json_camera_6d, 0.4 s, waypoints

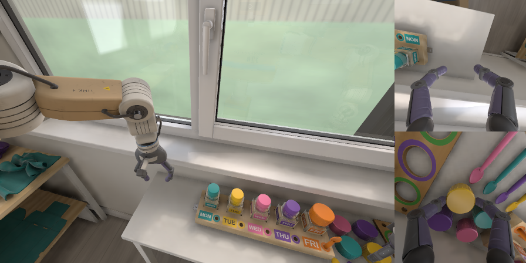R 572 381 503, 0 79 61, -94 22 -27, 54, tips 0 -35 146, 0 35 146. L -138 159 550, 0 79 61, -100 -3 4, 54, tips 0 35 146, 0 -35 147. Base. Camera 646, 0 -79 -61
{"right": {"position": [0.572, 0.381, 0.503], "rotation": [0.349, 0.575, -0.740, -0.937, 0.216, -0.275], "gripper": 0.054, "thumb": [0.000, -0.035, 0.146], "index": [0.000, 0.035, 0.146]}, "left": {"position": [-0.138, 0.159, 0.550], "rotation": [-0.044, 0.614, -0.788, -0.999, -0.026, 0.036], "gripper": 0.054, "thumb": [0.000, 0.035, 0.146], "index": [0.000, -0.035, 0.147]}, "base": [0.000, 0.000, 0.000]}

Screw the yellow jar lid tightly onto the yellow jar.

{"right": {"position": [0.563, 0.349, 0.483], "rotation": [0.349, 0.575, -0.740, -0.937, 0.216, -0.274], "gripper": 0.039, "thumb": [0.000, -0.031, 0.145], "index": [0.000, 0.030, 0.145]}, "left": {"position": [-0.138, 0.159, 0.550], "rotation": [-0.044, 0.614, -0.788, -0.999, -0.026, 0.036], "gripper": 0.053, "thumb": [0.000, 0.035, 0.146], "index": [0.000, -0.035, 0.146]}, "base": [0.000, 0.000, 0.000]}
